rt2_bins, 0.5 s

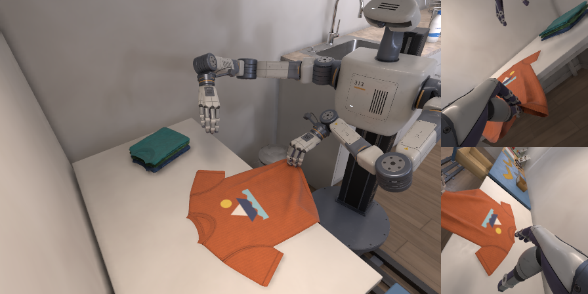R 590 -393 1013, 17 -4 -98, 53 85 6, 96, tips 15 -12 123, 21 106 124, 4 106 125, -13 107 122, -28 104 102. L 392 -151 822, 35 -11 -93, -89 27 -37, 0, tips 16 -42 125, 22 -54 127, 6 -52 126, -12 -47 122, -28 -49 109. Base. Camera 1179 300 1567, -54 -60 -59, -70 71 -8

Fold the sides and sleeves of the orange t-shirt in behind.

0 145 136 120 126 125 132 11 128 137 130 128 122 130 128 124 128 128 123 128 128 125 130 128 128 128 128 128 128 255 128 128 128 128 128 128 128 128 128 128 128 128 128 128 128 128 128 128
